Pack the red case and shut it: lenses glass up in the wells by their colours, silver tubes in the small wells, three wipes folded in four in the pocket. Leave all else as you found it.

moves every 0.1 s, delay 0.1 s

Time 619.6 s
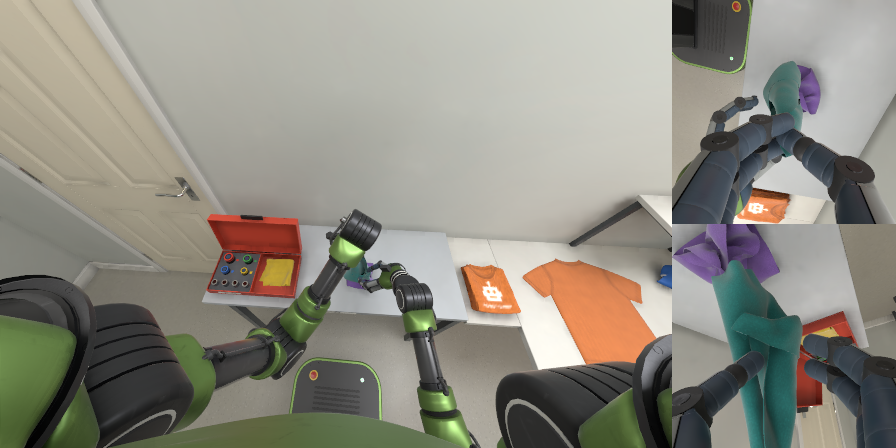C554 R525690331441574533449497414032t500475646i512524647m488524647e558655212 L514661339506600499492501600000t500502645i512500646m488496648e464654269

R495514500
R497514499
R498512498
R498509498
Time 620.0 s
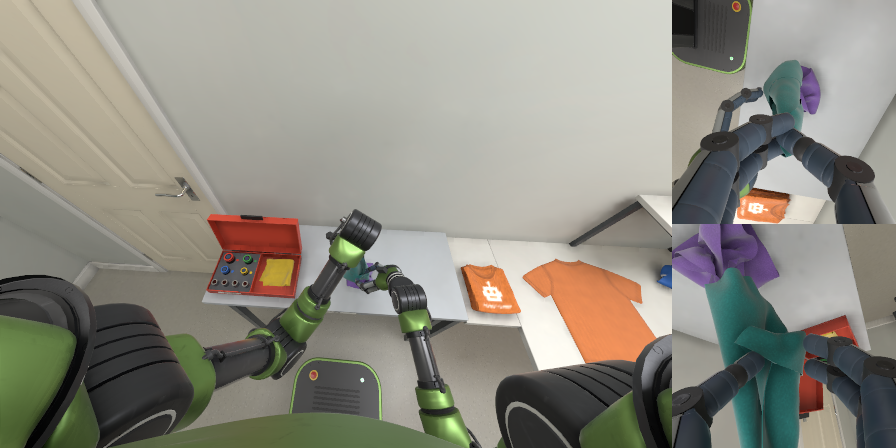C554 R524696332441574533449497414032t500475646i512524647m488524647e558655212 L514661339506600500492501600000t500502645i512500646m488496648e464654269

R498505499
R499502499
hold
hold
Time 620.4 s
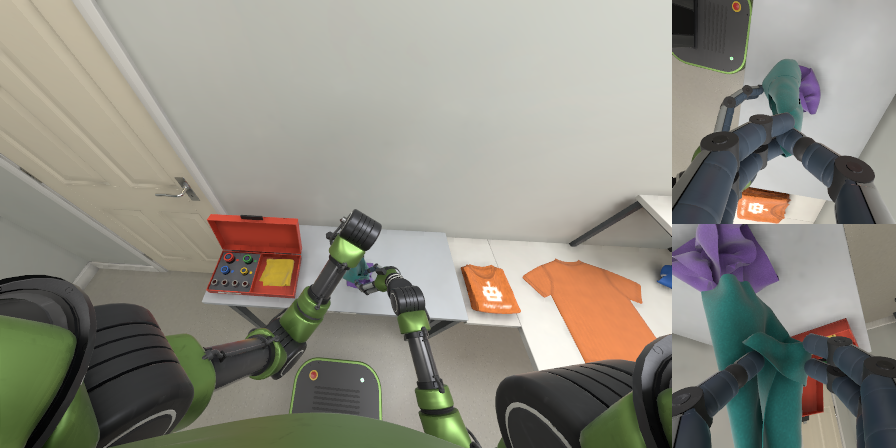C554 R523697331441574533449497414032t500475646i512524647m488524647e558655212 L514661339506600499492501600000t500502645i512500646m488496648e464654269

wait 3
R498502499
R497504498
R495508496
R494510495
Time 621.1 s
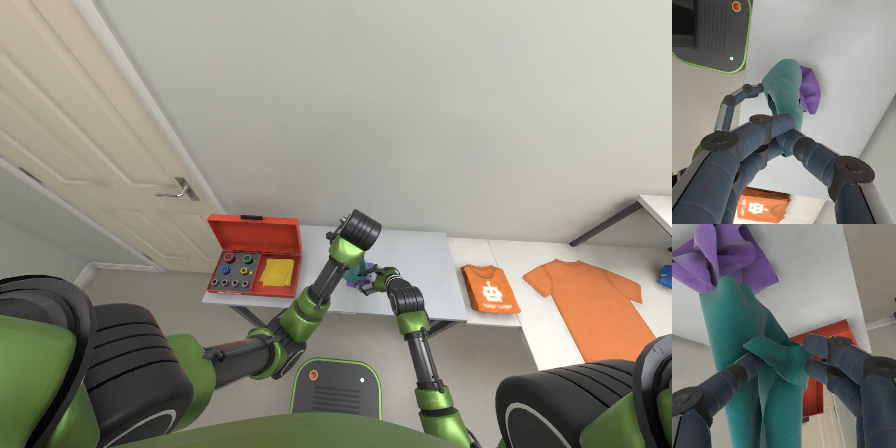C554 R523698331441574533449497414032t500475646i512524647m488524647e559655212 L514661339506600499492501600000t500502645i512500646m488496648e464654269

R493513494
R493514493
R494515491
R495515490
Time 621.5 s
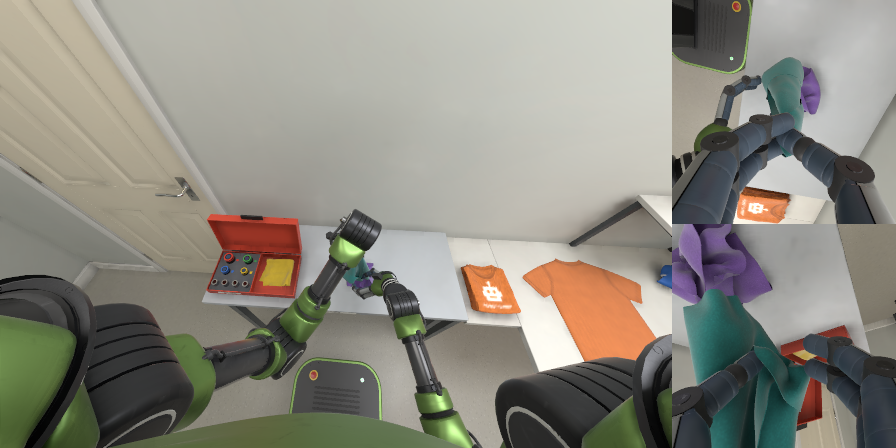C554 R521703329441574533449497414032t500475646i512524647m488524647e560655211 L514661339506600499492501600000t500502645i512500646m488496648e464654269

R497515489
R499515488
R502513487
R504512487
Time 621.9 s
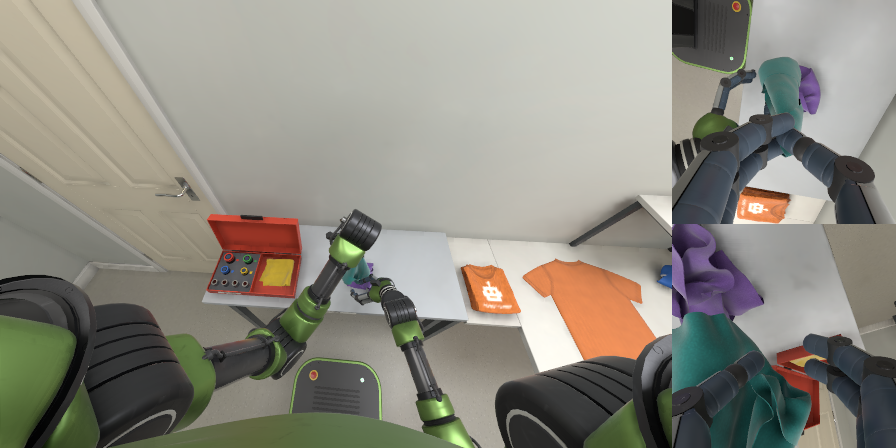C554 R520709325441574533449497414032t500475646i512524647m488524647e561653208 L514661339506600499492501600000t500502645i512500646m488496648e464654269

R507508486
R510504486
R512500487
R513498487
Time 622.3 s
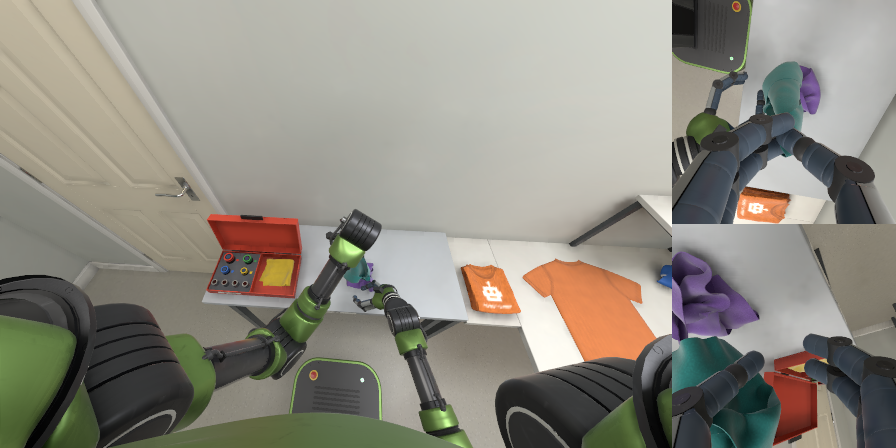C554 R524712320441574533449497414032t500475646i512524647m488524647e561652204 L514661339506600499492501600000t500502645i512500646m488496648e464654269

R512498489
R510498490
R508498493
R505498494
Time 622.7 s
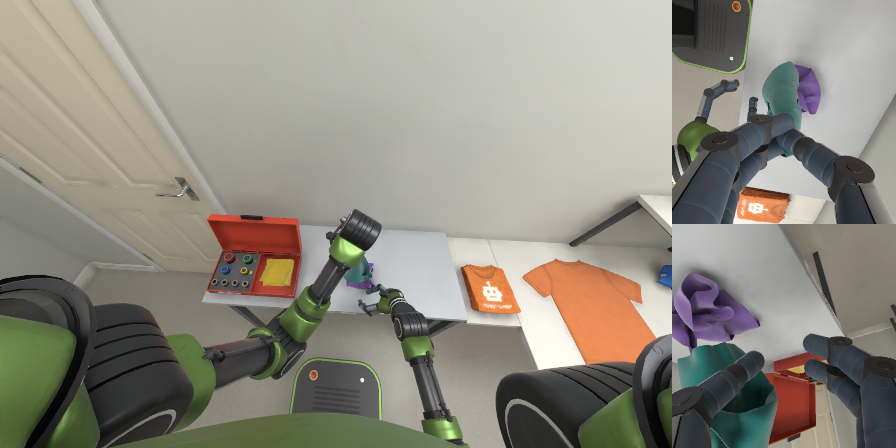C554 R527711318441574533449497414032t500475646i512524647m488524647e559651201 L514661339506600499492501600000t500502645i512500646m488496648e465654269

hold
hold
R500500499
hold
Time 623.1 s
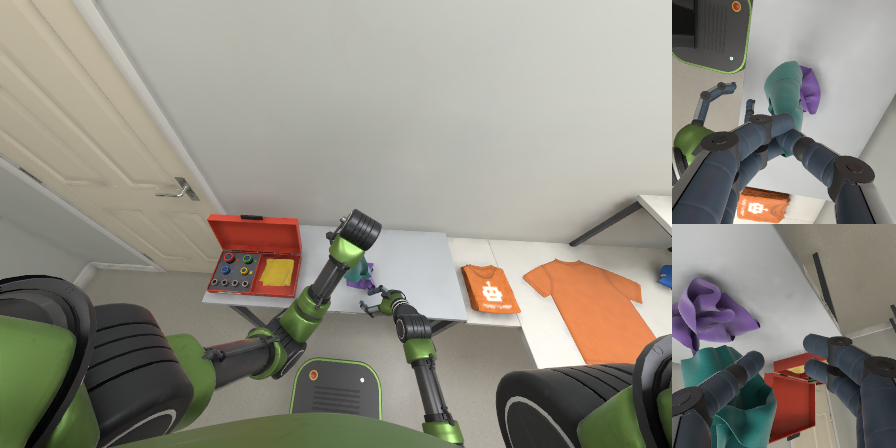C554 R528711317441574533449497414032t500475646i512524647m488524647e558650199 L514661339506600499492501600000t500502645i512500646m488496648e465654269

hold
hold
hold
hold
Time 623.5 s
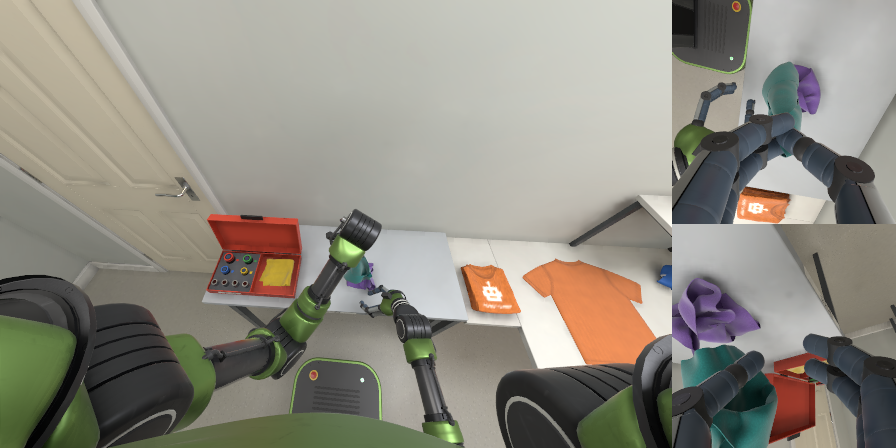C554 R528711317441574533449497414032t500475646i512524647m488524647e557650199 L514661339506600499492501600000t500502645i512500646m488496648e465654269

hold
hold
hold
hold
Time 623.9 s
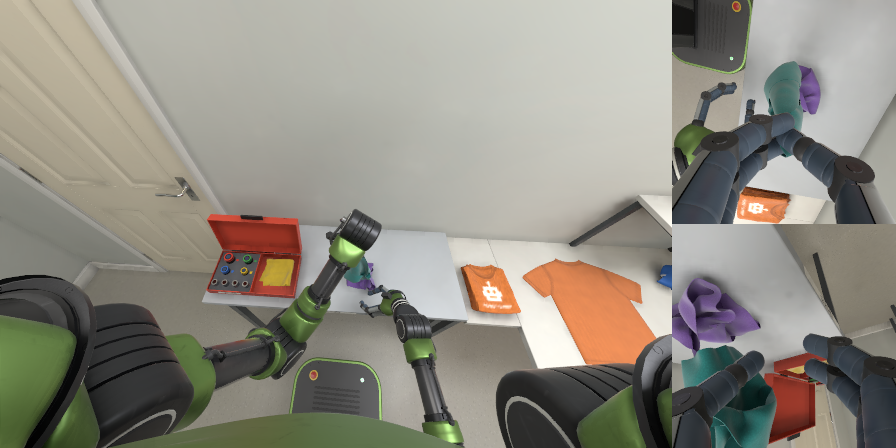C554 R528711317441574533449497414032t500475646i512524647m488524647e557650199 L514661339506600499492501600000t500502645i512500646m488496648e465654269

hold
hold
hold
hold
hold
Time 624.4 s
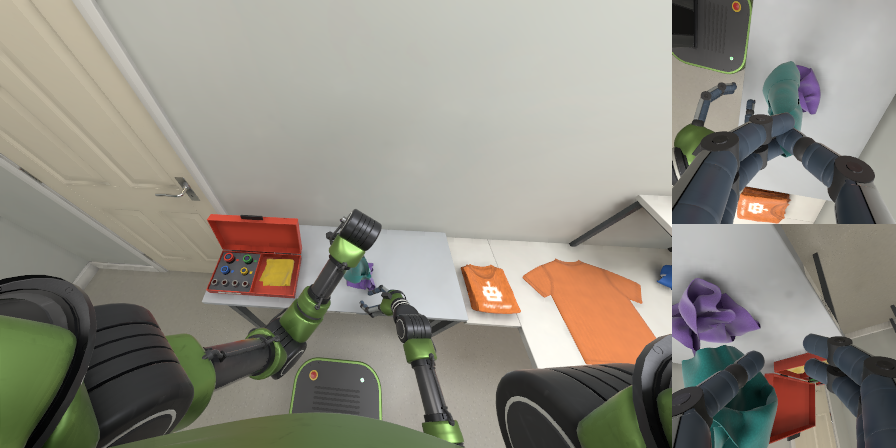C554 R528711317441574533449497414032t500475646i512524647m488524647e557650199 L514661339506600499492501600000t500502645i512500646m488496648e465654269

R505496501499500499500
R512493504497499498500
R520488508494499496500
R526484511492498495500
R532481516491498494500
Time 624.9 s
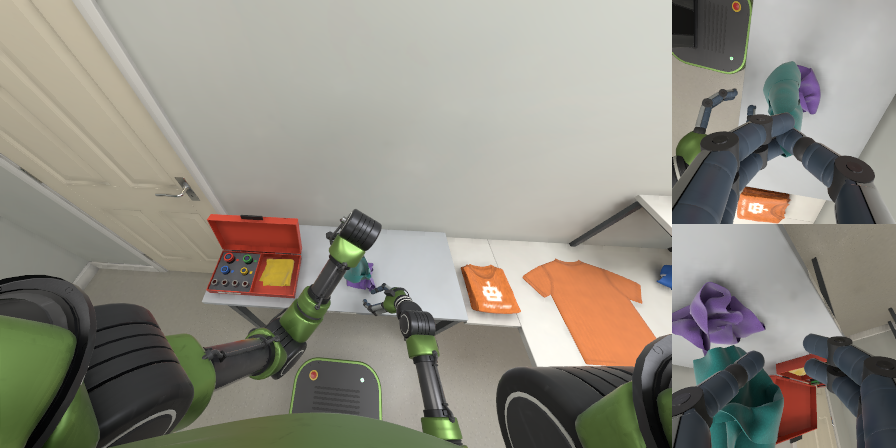C554 R533708319443577529449495414032t500475646i512524647m488524647e553652203 L514661339506600500492501600000t500502645i512500646m488496648e464654269

R534480520490497493500
R531481528488496493500
R526483535486494494500
R518486542485493496500
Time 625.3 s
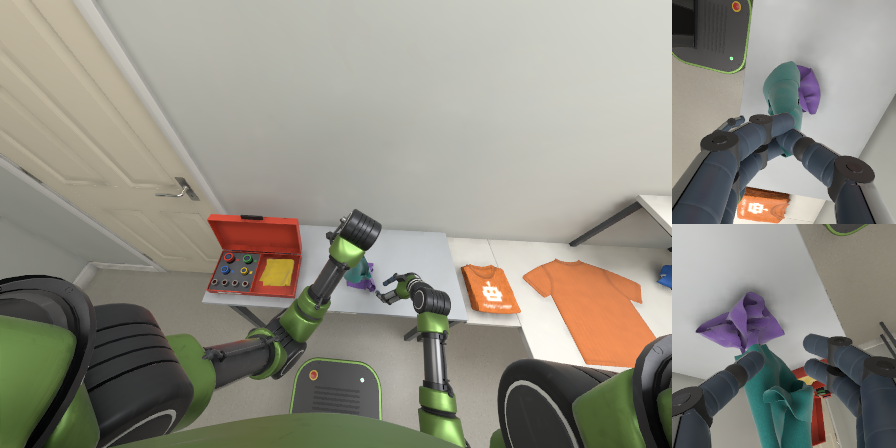C554 R545702327449584516452487413032t500475646i512524647m488524647e552657221 L514661339506600500492501600000t500502645i512500646m488496648e465654269

R512488546484492497500
R506490548484491497500
R502490548485491497500
R496491547485491497500
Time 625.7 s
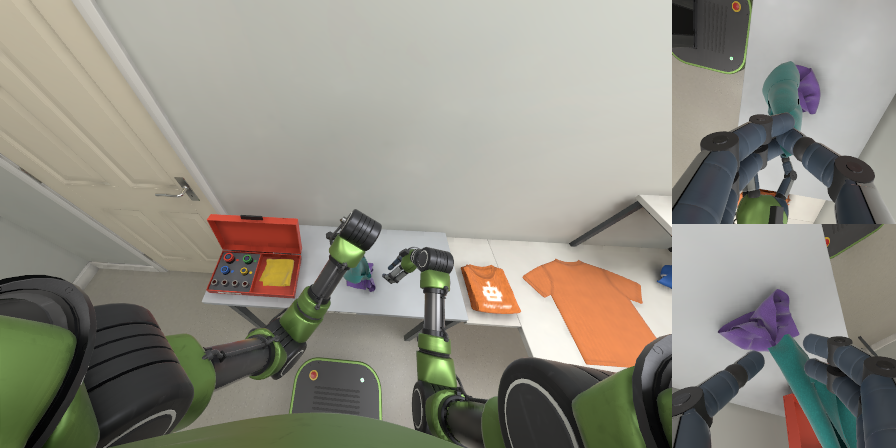C554 R549699341451587497459474412032t500475646i512524647m488524647e555659242 L514661339506600500492501600000t500502645i512500646m488496648e464654269

R488492546485490497500
R477494541487488498500
R469496536488487499500
R462497530490487500500
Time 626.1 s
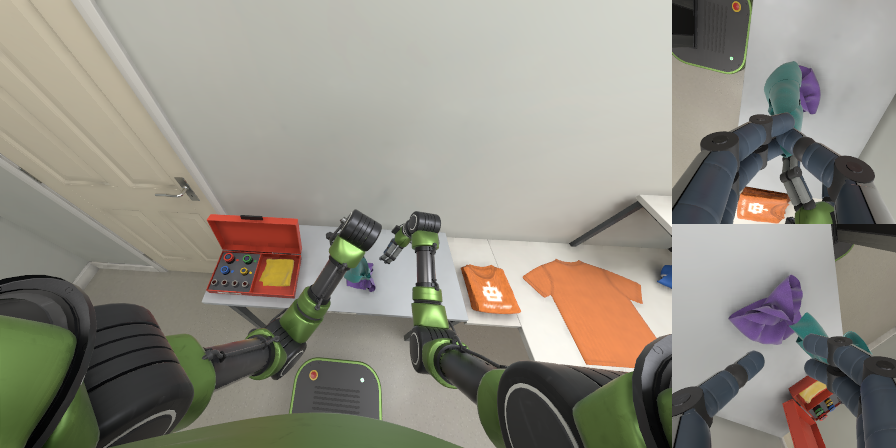C554 R544696358456585472471457414032t500475646i512524647m488524647e557651276 L514661338506600500492501600000t500502645i512500646m488496648e464654268

R459498526491487500500
R461499521492489501500
R467499518494490501500
R475499513495493500500
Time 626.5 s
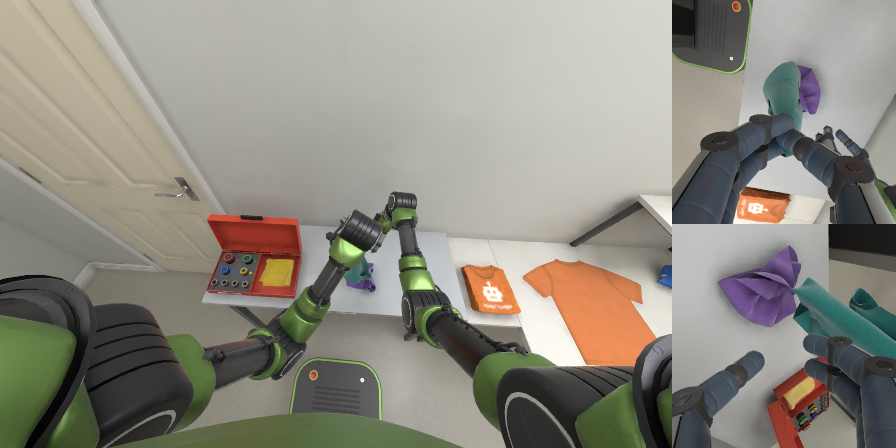C554 R535695370461581455485446417032t500475646i512524647m488524647e557641295 L519660341506600500492501600000t500502645i512500646m488496648e469654271

R482498509497495500500
R490499504
hold
hold
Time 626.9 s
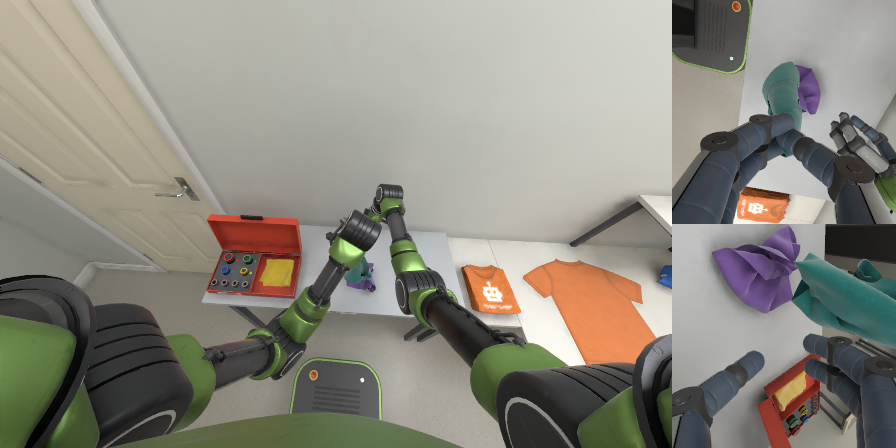C554 R530695373464579450490443418032t500475646i512524647m488524647e555637300 L519660341506600499492501600000t500502645i512500646m488496648e469654271

hold
hold
R506499501 L506501500
R512500502499501499500 L513502500
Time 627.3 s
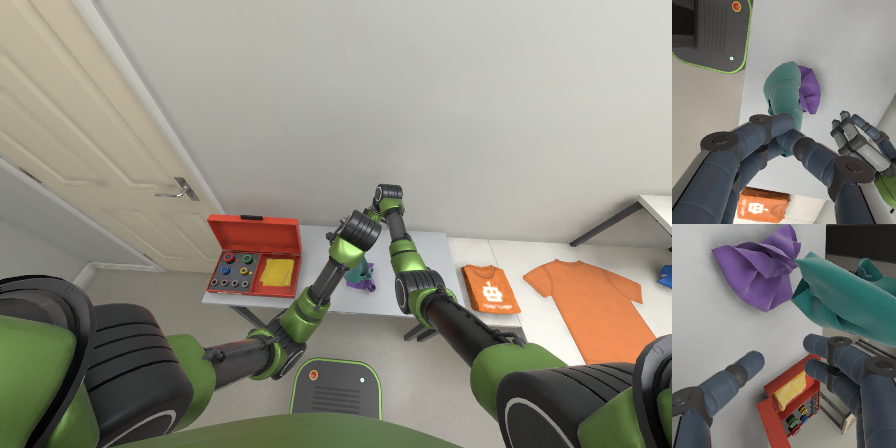C554 R525696370464579450490443418032t500475646i512524647m488524647e550638297 L514661338506600499492501600000t500502645i512500646m488496648e465654268

R520500503499503498500 L521503501
R524501503498503498500 L526503501
R527501503499504498500 L528503501
R527501504499503498500 L528503501
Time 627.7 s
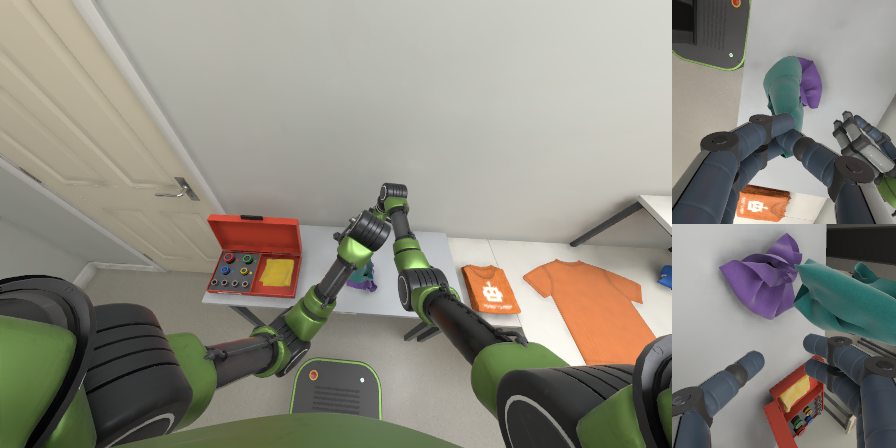C554 R537696375464579450486442420032t500475646i512524647m488524647e558636302 L527661342506600499492501600000t500502645i512500646m488496648e474652274

R523501503499503498500 L524503501
R517500502499502498500 L518502500
R510500500 L510501499
L503500499
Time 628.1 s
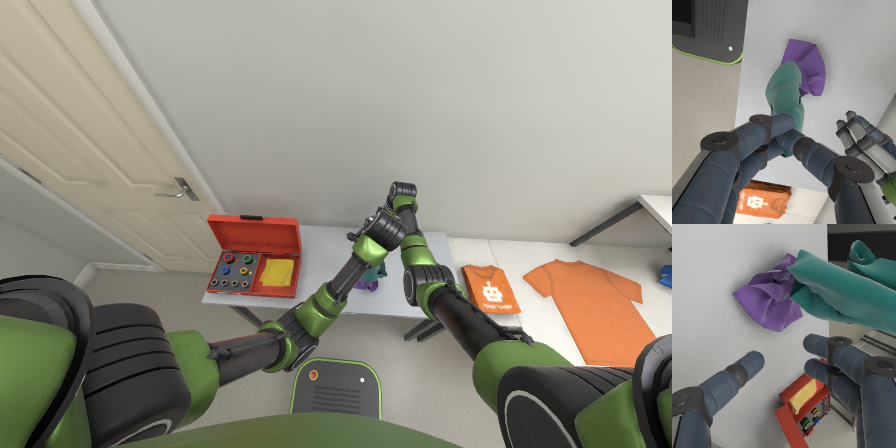C554 R544696376464579450482441421032t500475646i512524647m488524647e560635304 L535663343506600499492501600000t500502645i512500646m488496648e477650275

R500499499
hold
hold
hold
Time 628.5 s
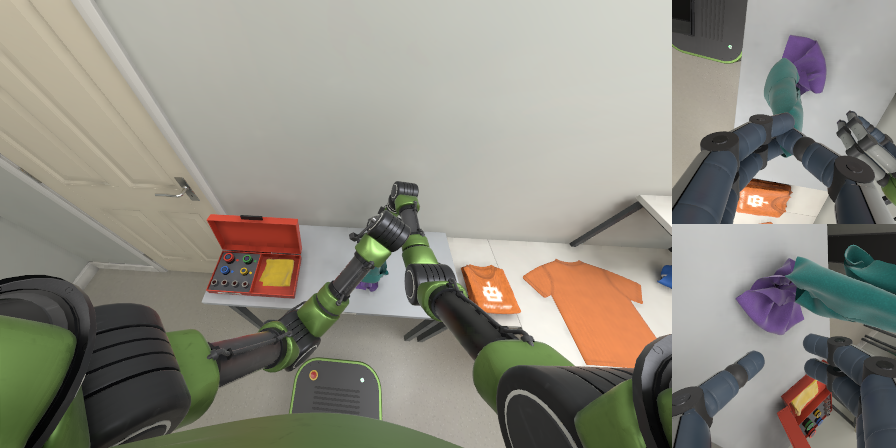C554 R545696376464579450482441421032t500475646i512524647m488524647e560635304 L535663343506600499492501600000t500502645i512500646m488496648e477650275

hold
hold
hold
hold
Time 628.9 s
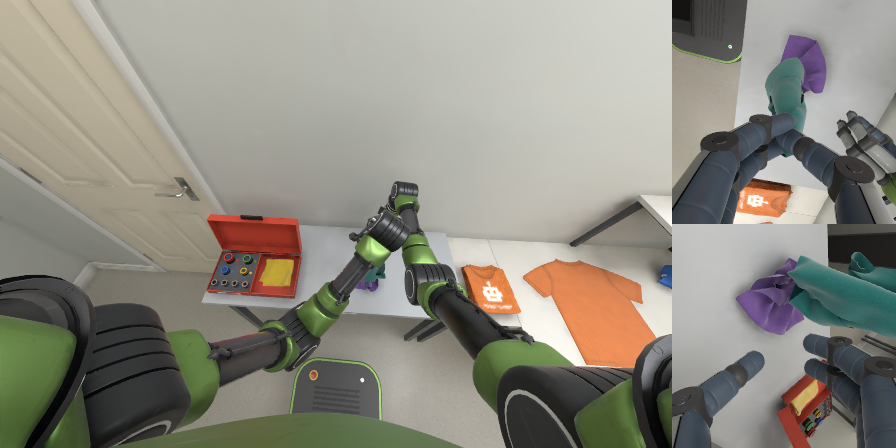C554 R545696376464579450482441421032t500475646i512524647m488524647e560635304 L535663343506600499492501600000t500502645i512500646m488496648e477650275

L499497499
L498485499
L498476499
L499492499
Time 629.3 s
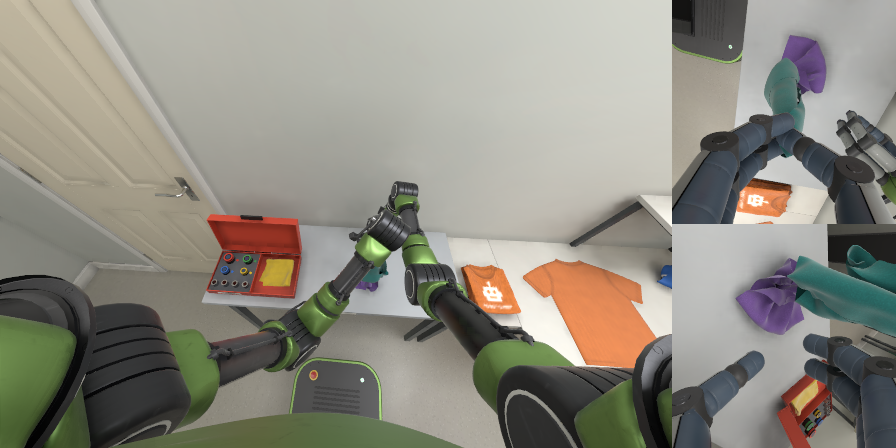C554 R545696376464579450482441421032t500475646i512524647m488524647e560635304 L535660343507600500492501600000t500502645i512500646m488496648e479650276

L500514499
L499507499
L498486499
L499492499
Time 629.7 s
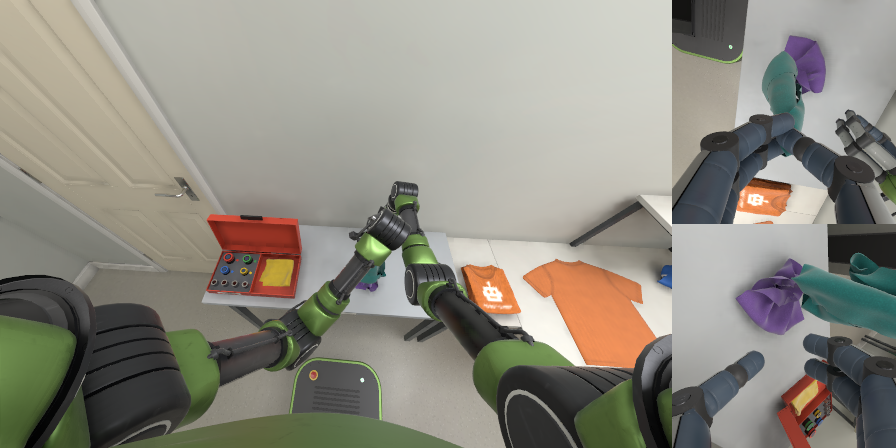C554 R545696376464579450482441421032t500475646i512524647m488524647e560635304 L535661343506600499492501600000t500502645i512500646m488496648e478650276

L500512499
L500506499
L498486499
L499491499
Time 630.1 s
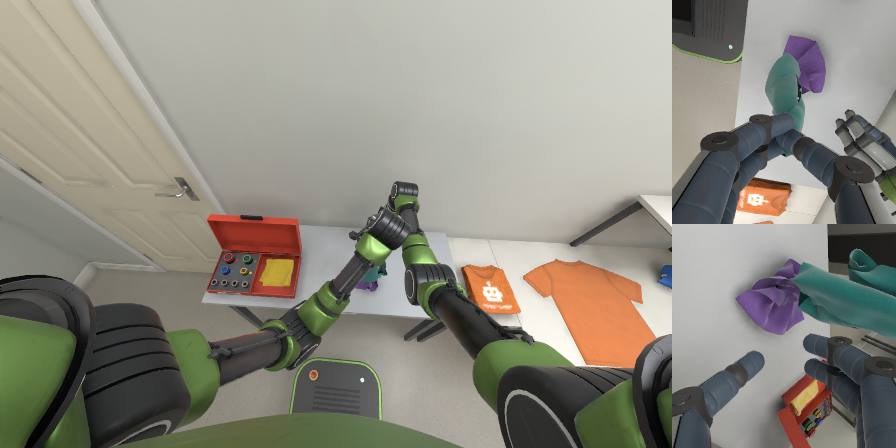C554 R545696376464579450482441421032t500475646i512524647m488524647e560635304 L535660343506600499492501600000t500502645i512500646m488496648e478649276

L500511499
L500519498
hold
hold
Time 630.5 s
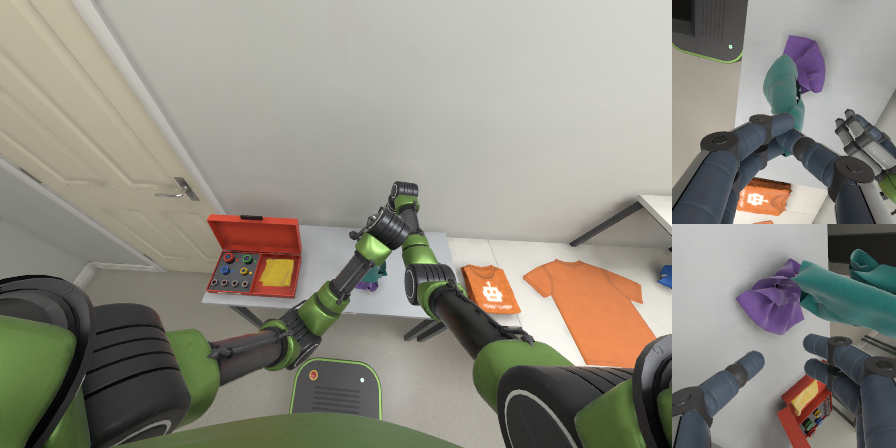C554 R545696376464579450482441421032t500475646i512524647m488524647e560635304 L535662343506600499492501600000t500502645i512500646m488496648e478650276

hold
hold
hold
hold
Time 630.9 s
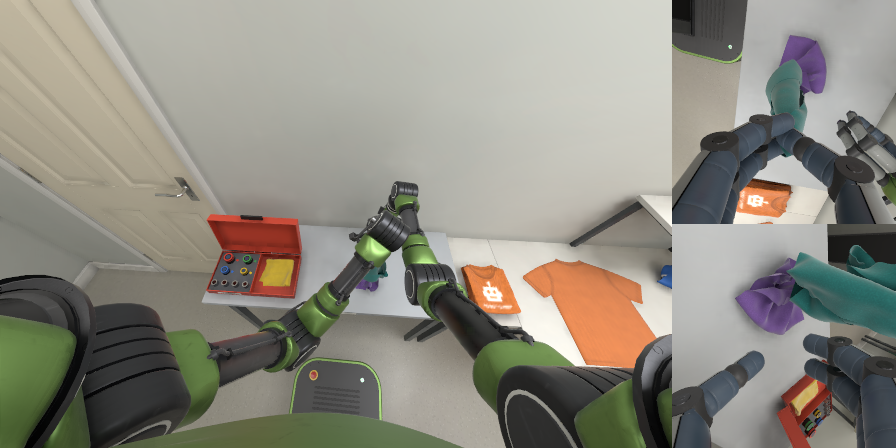C554 R545696376464579450482441421032t500475646i512524647m488524647e560635304 L535663343506600499492501600000t500502645i512500646m488496648e477650275

hold
hold
hold
hold
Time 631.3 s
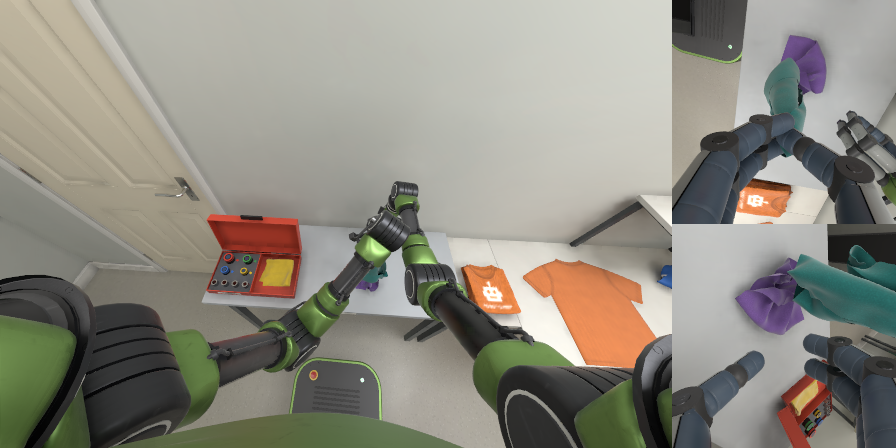C554 R545696376464579450482441421032t500475646i512524647m488524647e560635304 L535663343506600499492501600000t500502645i512500646m488496648e477650275

hold
hold
hold
hold
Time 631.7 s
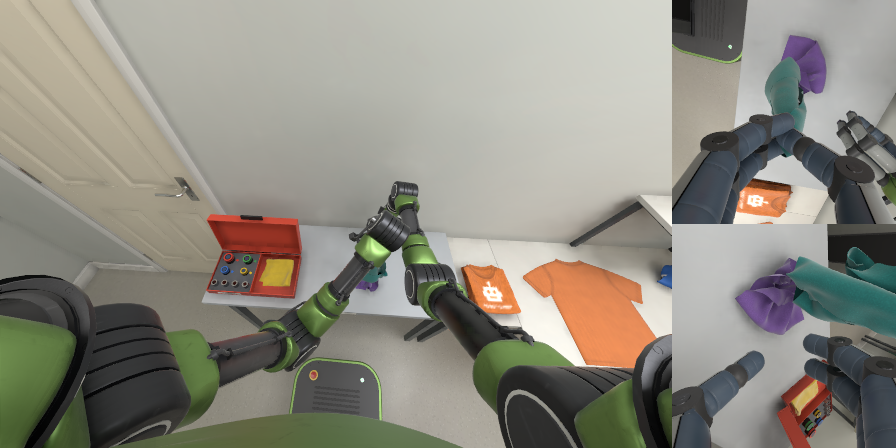C554 R545696376464579450482441421032t500475646i512524647m488524647e560635304 L535663343506600499492501600000t500502645i512500646m488496648e477650275

hold
hold
hold
hold
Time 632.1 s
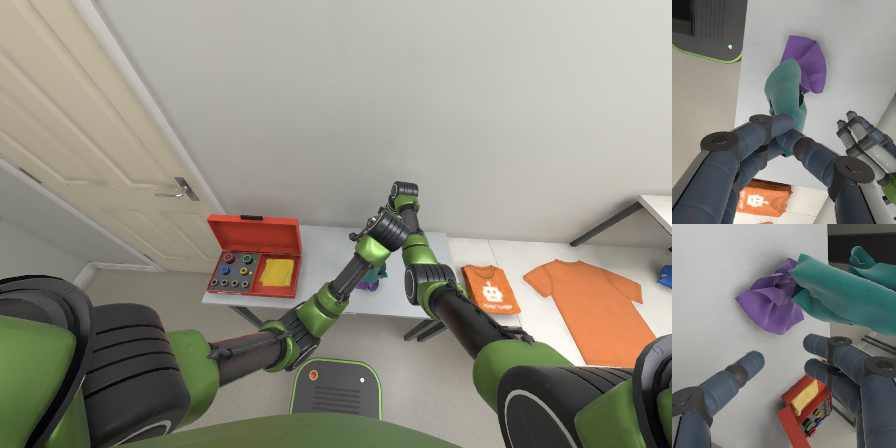C554 R545696376464579450482441421032t500475646i512524647m488524647e560635304 L535663343506600499492501600000t500502645i512500646m488496648e477650275

hold
hold
hold
hold
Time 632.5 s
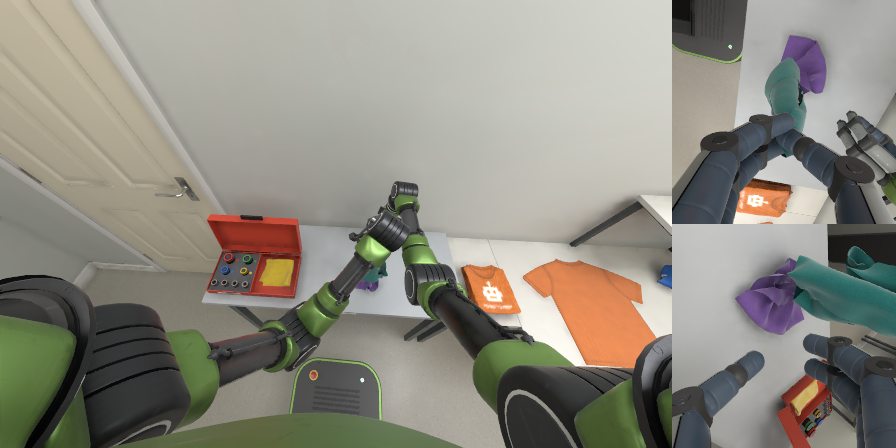C554 R545696376464579450482441421032t500475646i512524647m488524647e560635304 L535663343506600499492501600000t500502645i512500646m488496648e477650275

R498499496500500501500 L499500499501500499500
R496499493499501502500 L499500499502500499500
R494498489498501503500 L499499499503500499500
R492498487498501504500 L500499498504500499500
R490498484498501505500 L499499498505500498500
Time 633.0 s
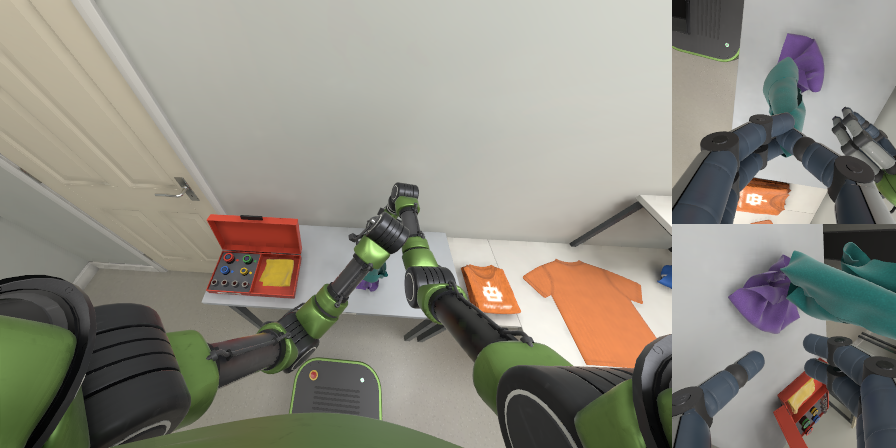C554 R544696374462577449483440422032t500475646i512524647m488524647e560636302 L535663343507600502492499600000t500502645i512500646m488496648e477651274

R489498482497501506500 L499499498506500498500
R489497481497501506500 L499499498506500498500
R489498480497501506500 L499499498506500498500
R489498481497501506500 L499499499506499498500
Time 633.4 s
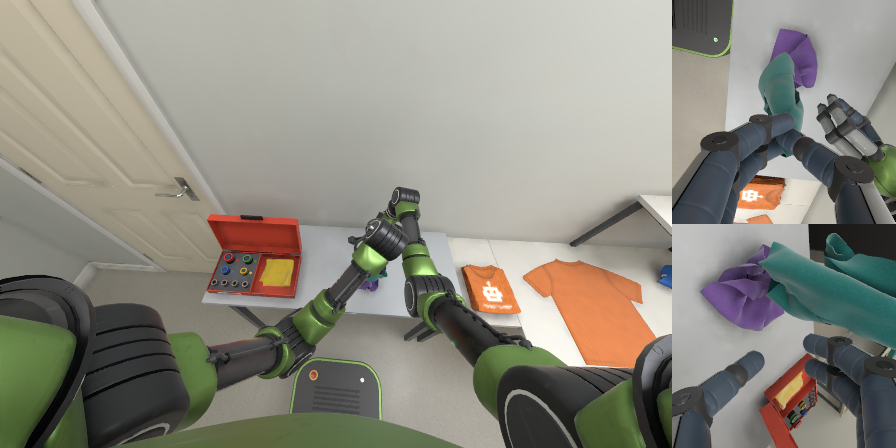C554 R540696368456573447486436424032t500475646i512524647m488524647e560639298 L535663343510599509492492599000t500502645i512500646m488496648e475652272

R489498480497501506500 L499500499506499498500
R489498481497501506500 L499500499506500498500
R490499480497501506500 L499499498506500498500
R492502481498501505500 L499499498505500499500
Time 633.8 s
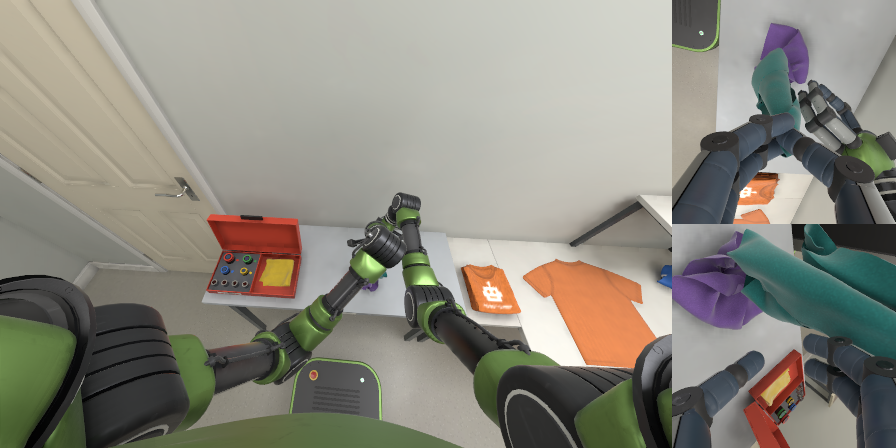C554 R531696357449567445491432427032t500475646i512524647m488524647e556644288 L531663340512598517491484598000t500502645i512500646m488496648e467654265

R494506481 L499499498504500499500
R497511483499500502500
R499515486 L499500499
R500518490
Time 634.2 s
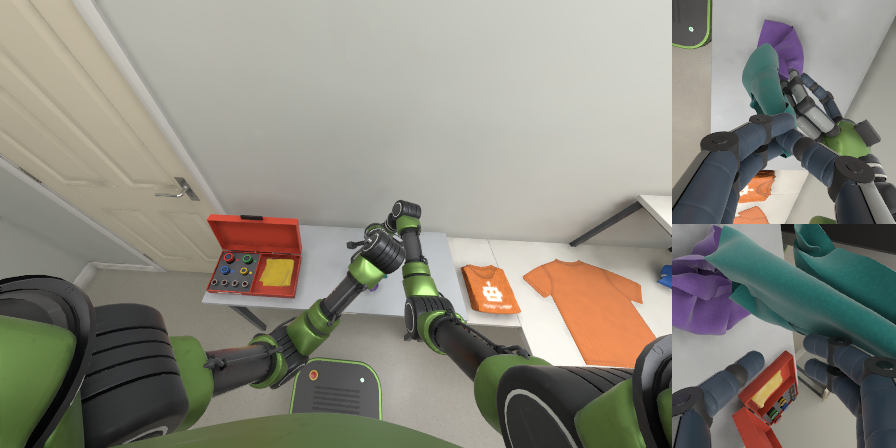C554 R530699352447564444493431428032t500475646i512524647m488524647e556647283 L531663340513597520491481598000t500502645i512500646m488496648e466655264

R500520494
R500520497
R499520499
R499518499
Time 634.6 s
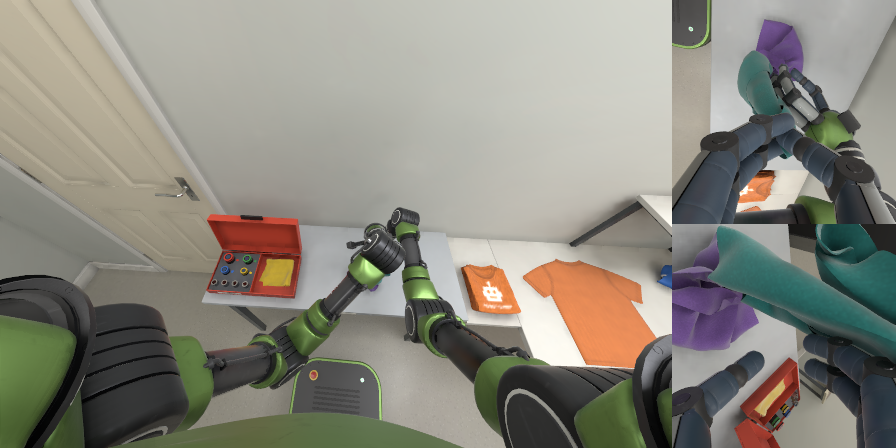C554 R530707350447564444493431428032t500475646i512524647m488524647e556648283 L531663340513597520491481598000t500502645i512500646m488496648e466655264

R499516499
R500512499
R500508499
hold
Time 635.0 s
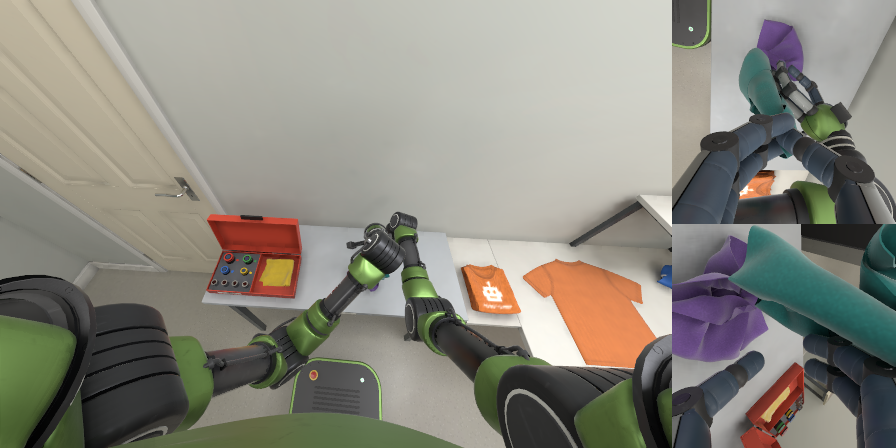C554 R530712350447564444493431428032t500475646i512524647m488524647e556647284 L531663340513597520491481598000t500502645i512500646m488496648e466655264

R499501499
hold
hold
hold
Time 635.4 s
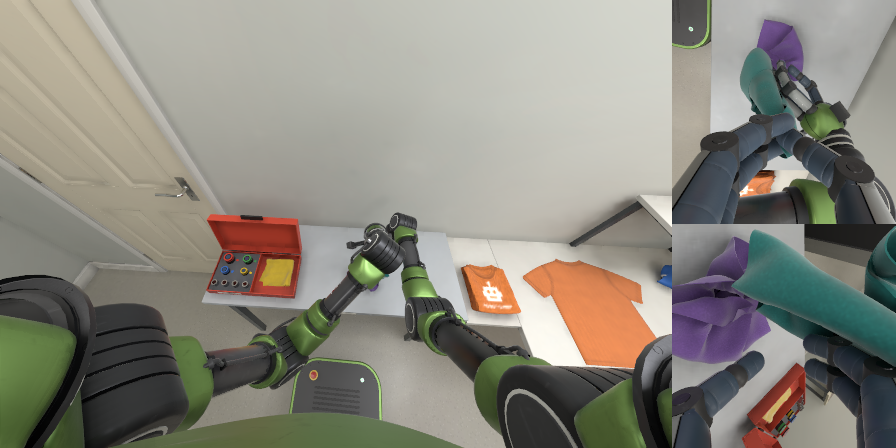C554 R530712350447564444493431428032t500475646i512524647m488524647e556647284 L531663340513597520491481598000t500502645i512500646m488496648e466655264

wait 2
R503495505504502498500
R507491511508503497500
R511486518513504495500
R514484522516505494500
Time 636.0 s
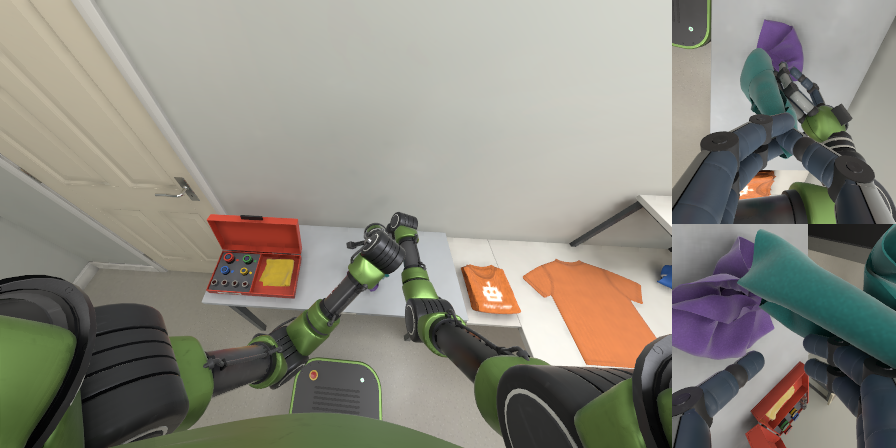C554 R531711352447567448490434425032t500475646i512524647m488524647e556648282 L531663340513597520491481598000t500502645i512500646m488496648e466655264

R516483521518506493500
R518484518518507493500
R521484510517510494500
R524485503515512496500
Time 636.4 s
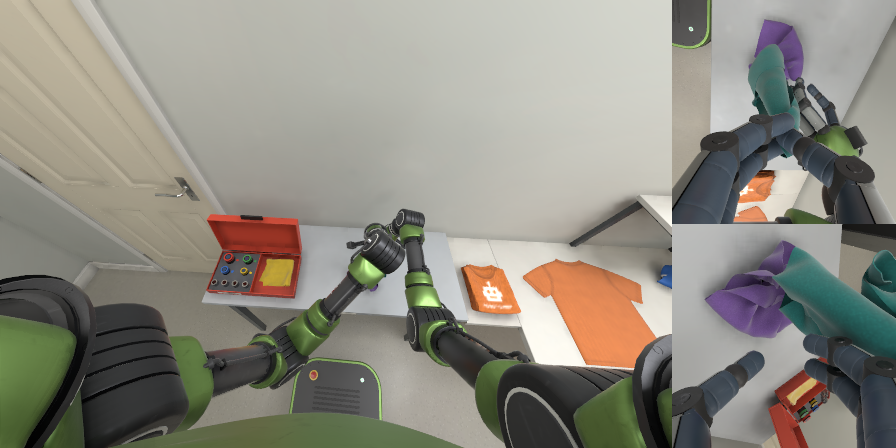C554 R538705361450581470478455413032t500475646i512524647m488524647e557651275 L531663340513597520491481598000t500502645i512500646m488496648e466655264

R522487498512511497500
R517490496509508498500
R510495497506505499500
R504498498
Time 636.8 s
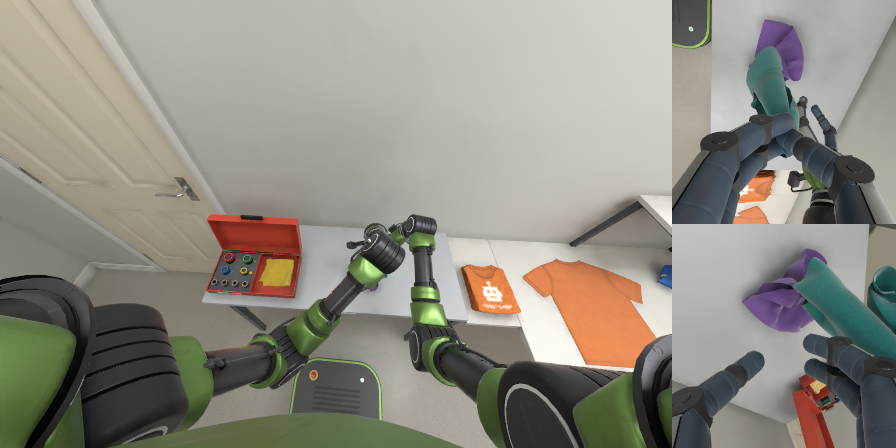C554 R545701362451586488466469411032t500475646i512524647m488524647e558655266 L531663340513597520491481598000t500502645i512500646m488496648e466655264

hold
hold
hold
hold
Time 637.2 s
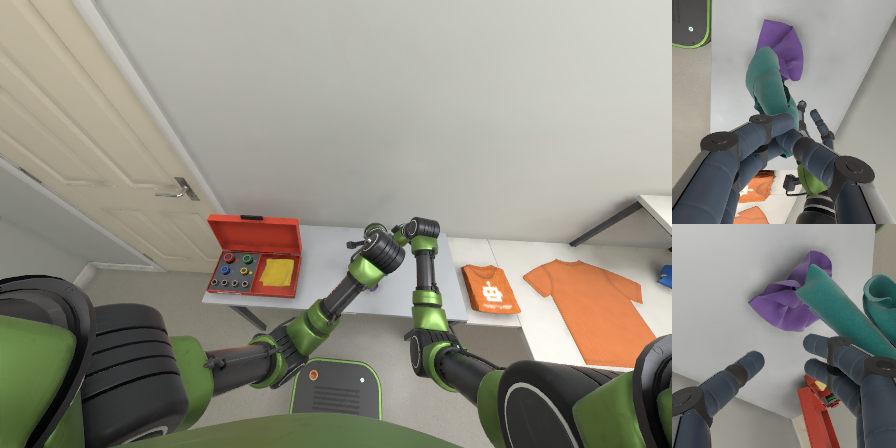C554 R546701362451586490465470411032t500475646i512524647m488524647e558655266 L531663340513597520491481598000t500502645i512500646m488496648e466655264

hold
hold
hold
hold
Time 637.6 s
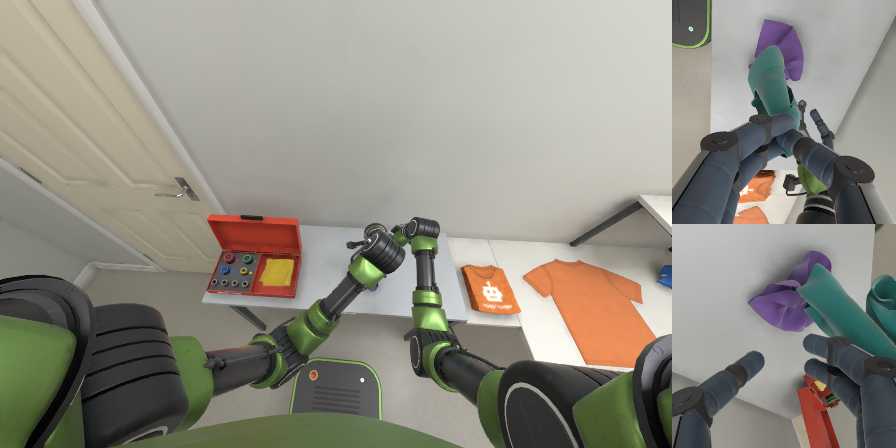C554 R546701362451586490465470411032t500475646i512524647m488524647e558655266 L531663340513597520491481598000t500502645i512500646m488496648e466655264

hold
L498499499
L497499499 B500498500
L495499499 B500496500
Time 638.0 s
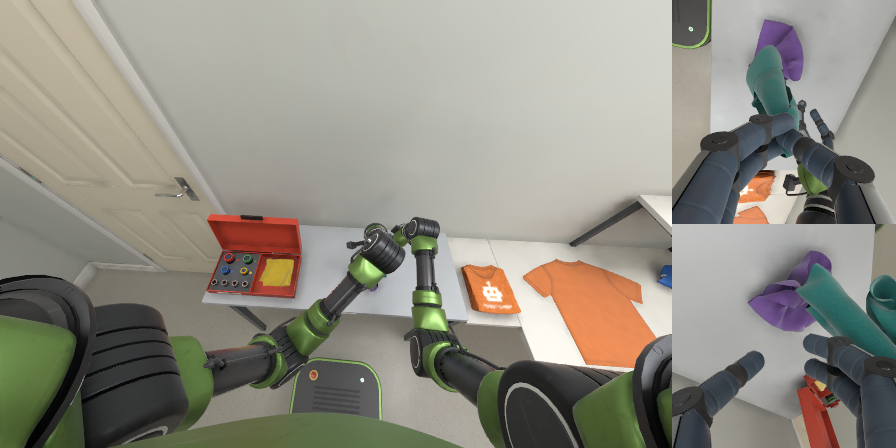C554 R546701362451586490465470411032t500475646i512524647m488524647e558655265 L530663340513597520491481598000t500502645i512500646m488496648e466655264

L494500499 B500495500
L493500500 B500494500
L491499500 B500492500
L489499500 B500490500
